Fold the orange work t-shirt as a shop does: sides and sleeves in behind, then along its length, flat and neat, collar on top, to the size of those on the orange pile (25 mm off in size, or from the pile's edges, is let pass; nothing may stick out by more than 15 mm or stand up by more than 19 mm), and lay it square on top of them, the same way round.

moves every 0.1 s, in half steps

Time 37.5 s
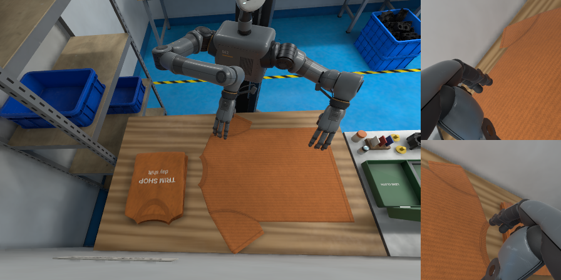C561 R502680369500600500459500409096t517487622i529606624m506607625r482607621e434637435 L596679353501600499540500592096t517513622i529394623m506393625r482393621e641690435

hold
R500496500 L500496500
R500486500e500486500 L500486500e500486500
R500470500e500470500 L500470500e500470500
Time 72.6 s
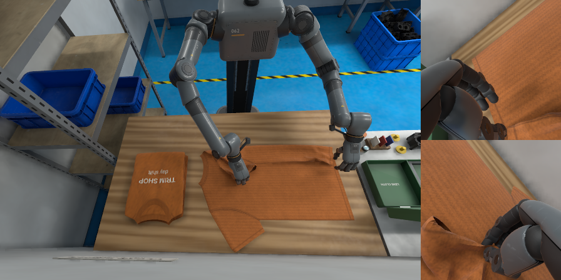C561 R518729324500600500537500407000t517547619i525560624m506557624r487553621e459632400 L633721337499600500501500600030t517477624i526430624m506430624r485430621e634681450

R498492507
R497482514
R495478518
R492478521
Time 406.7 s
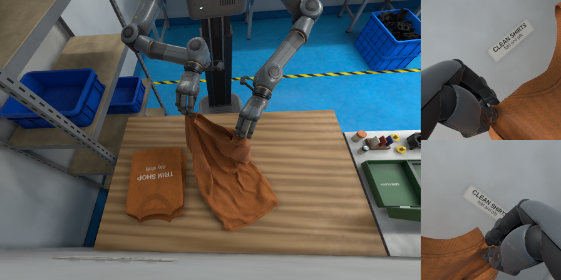C561 R468635356485584447476445420000t517545622i524558626m506556625r487550621e404622449 L516646338476584451537555575000t517452620i525440625m506441625r487448621e585613454

hold
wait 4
R500508506500498500500 L501504510500498500500
R500516511501498501500 L499508520501496501500
R498522518503496500500 L500512527503494500500
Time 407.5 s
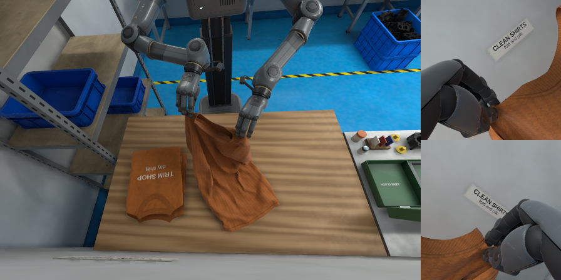C561 R468637357485584448477446419000t517545622i524558626m506556625r487550621e404622450 L516647340477584451536554576000t517452620i525440625m506441625r487448621e586615456

R498524521503494500500 L501512531501494499500
R498528521501494499500 L503514536501494499500
R499530523501496499500 L501516537501492499500
R499532523503496500500 L503518538501492499500
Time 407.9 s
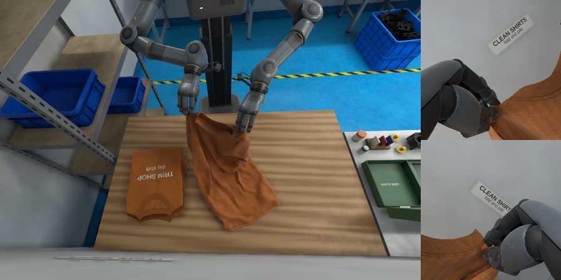C561 R467643361488585448480447418000t517545622i524558626m506556625r487550621e400625454 L517651347480585451532553579000t517452620i525440625m506441625r487448621e589620460

R499532523503494500500 L503518538503492500500
R499532523503494500500e482504516 L501518537503492500500
R498532524503494500500e482502516 L501516537501492499500
R498528521501494499500 L501516534501492499500
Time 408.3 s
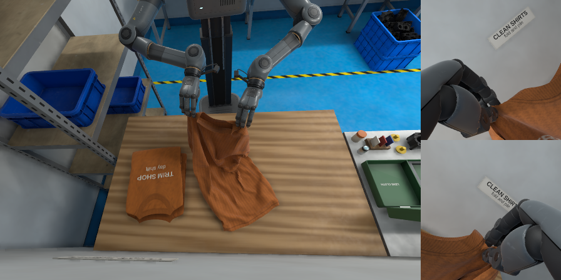C561 R467649366490586449484448416000t517545622i524558626m506556625r487550621e397626457 L517654355483586451528552581000t517452620i525440625m506441625r487448621e592625465

R499526520501496499500 L501516531503494500500
R499524517503496500500 L502512528503494500500
R499520514503496500500 L502508523e508502509
L501506513501498499500
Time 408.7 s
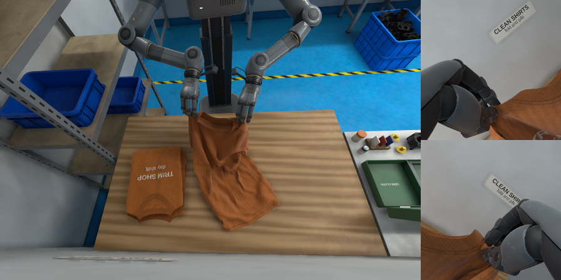C561 R467655370492587451487450414000t517545622i524558626m506556625r487550621e395628460 L518658362486586452524550583000t517452620i525440625m506441625r487448621e594627469

hold
R500500500
hold
hold
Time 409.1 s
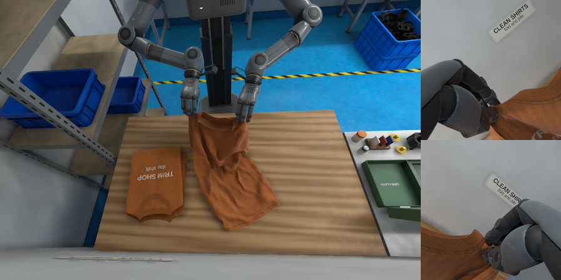C561 R467656370492587451487450414000t517545622i524558626m506556625r487550621e395628460 L518658362487587452524550583000t517452620i525440625m506441625r487448621e594627468

hold
L500500500
L499502499
hold
